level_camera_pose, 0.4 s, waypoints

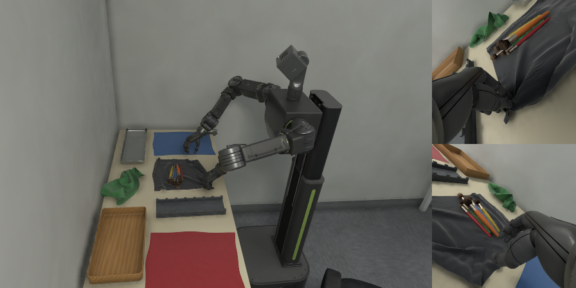R -62 994 1517, -10 96 -25, -87 -20 -44, 28, tips 13 18 105, 17 59 106, 4 59 105, -10 60 102, -23 62 92. L 39 1056 1306, -1 100 5, 98 0 20, 0, tips 12 -36 105, 18 -45 106, 2 -43 106, -11 -38 102, -23 -40 92. Base. Camera 1069, 4 52 85, 100 -7 0
R484748629490596475413480456028t500500500i500500500m500500500r500500500l500500500 L510764577499600505598500520000t500500500i500500500m500500500r500500500l500500500 B500500500

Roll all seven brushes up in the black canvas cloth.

R483746628502597478412491453029m500500499 L510764576499600506598500520000t504468483i497520490m503510494
